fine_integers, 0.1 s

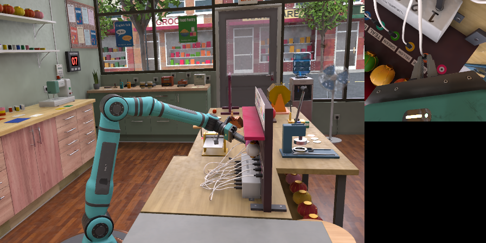R 779 348 137, 87 -30 -38, -9 68 -73, 10. Camera 837 -1277 611, -23 95 -22, 97 23 -4
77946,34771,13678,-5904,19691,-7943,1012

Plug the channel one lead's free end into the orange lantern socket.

79395,34865,13696,-5216,20044,-8681,8
